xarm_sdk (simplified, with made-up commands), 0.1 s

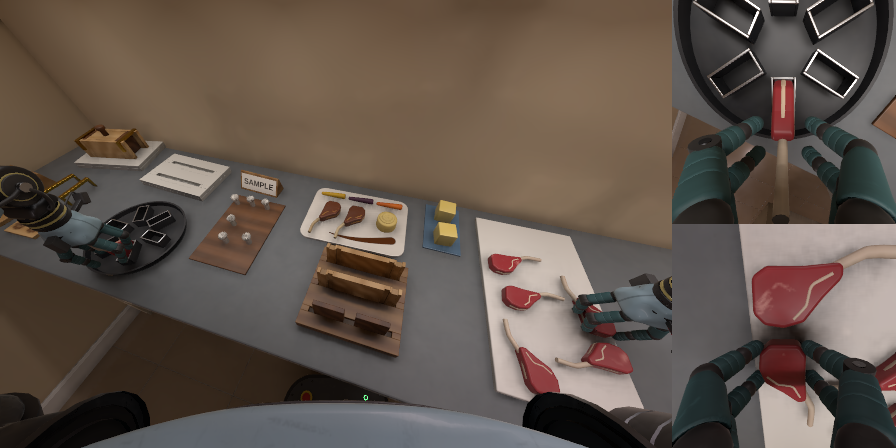R 258 -555 31, 0 0 -100, 29 96 0, 38, tips 19 -28 131, 19 26 131, -19 30 131, -19 -28 131. L 399 534 69, 3 1 -100, 23 -97 0, 42, tips 19 29 131, 19 -29 131, -19 -29 131, -19 28 131. Base. Head 0 52. Camera 127 0 530, 62 0 -78, 0 -100 0
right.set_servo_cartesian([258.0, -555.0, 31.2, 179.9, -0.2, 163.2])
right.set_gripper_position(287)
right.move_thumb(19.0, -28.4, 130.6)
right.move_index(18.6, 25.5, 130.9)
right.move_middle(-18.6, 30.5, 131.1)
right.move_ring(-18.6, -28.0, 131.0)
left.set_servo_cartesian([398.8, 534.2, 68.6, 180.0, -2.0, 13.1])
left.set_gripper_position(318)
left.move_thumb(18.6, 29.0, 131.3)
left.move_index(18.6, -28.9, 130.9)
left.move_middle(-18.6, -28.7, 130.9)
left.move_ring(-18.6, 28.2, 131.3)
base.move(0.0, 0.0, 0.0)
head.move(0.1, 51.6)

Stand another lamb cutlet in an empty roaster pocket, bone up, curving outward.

right.set_servo_cartesian([258.0, -555.0, 32.8, 179.9, -0.2, 163.2])
right.set_gripper_position(165)
right.move_thumb(19.0, -20.7, 128.9)
right.move_index(18.6, 13.3, 127.3)
right.move_middle(-18.6, 17.1, 128.1)
right.move_ring(-18.6, -14.4, 127.1)
left.set_servo_cartesian([398.8, 534.2, 70.1, 180.0, -2.1, 13.1])
left.set_gripper_position(319)
left.move_thumb(18.6, 28.9, 131.4)
left.move_index(18.6, -29.5, 131.3)
left.move_middle(-18.6, -28.3, 130.9)
left.move_ring(-18.6, 28.3, 131.0)
base.move(-0.3, -0.1, 0.0)
head.move(0.3, 51.7)
